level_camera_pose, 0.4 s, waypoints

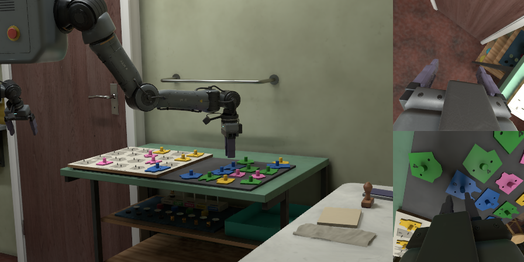R 116 439 2163, 0 100 0, 15 0 -99, 30. L -756 372 2447, 6 91 42, 99 0 -14, 94. Base. Camera 503, 0 16 99, 100 3 0
R529610791500600500515500401030 L311593862506591542599500486094 B500500500

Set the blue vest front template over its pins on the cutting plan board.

R532613788500600500515500401030
